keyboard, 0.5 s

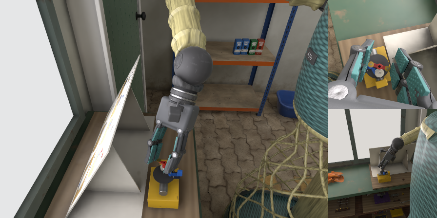R -4 422 349, -30 84 -46, -84 -1 54, 41. Camera 580, 0 61 79, 100 0 0

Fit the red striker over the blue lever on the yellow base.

> f12 x9
